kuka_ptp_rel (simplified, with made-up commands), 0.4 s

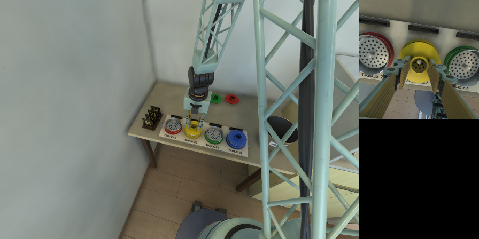R joints -28 36 129 0 15 28, 548 276 82, 0 0 -100, 0 -100 0, 43. Torso joints 155. Base. Camera 53 230 758, 60 16 -79, 26 -97 0

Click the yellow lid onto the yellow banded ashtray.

PTP_REL {A1 -0.01, A2 2.10, A3 0.05, A4 0.01, A5 -2.07, A6 0.01}
GRIP(37.2)
